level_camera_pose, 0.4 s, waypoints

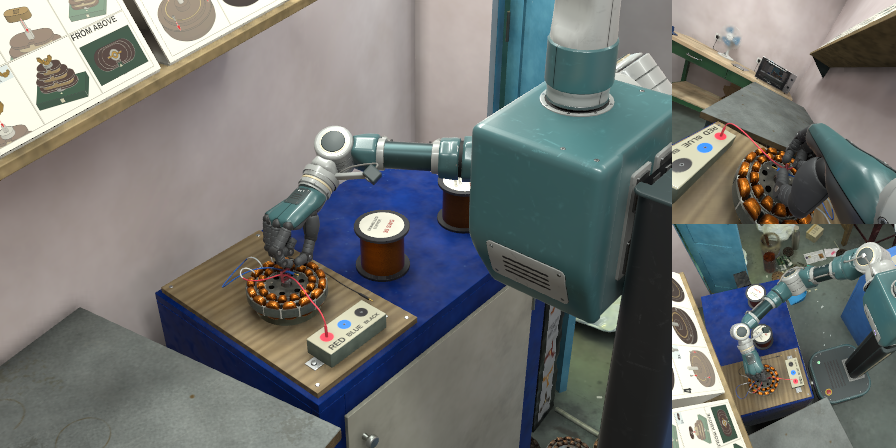R -121 893 1186, -13 90 -42, -63 -40 -66, 1, tips 18 35 107, 18 59 108, 6 43 74, -10 40 66, -22 39 59. Base. Camera 969, -3 56 83, 100 5 0
R470723546487590458437460434001t500500500i500500500m500500500r500500500l500500500 B500500500

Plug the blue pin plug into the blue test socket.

R469727546487590458437460434000t500501500
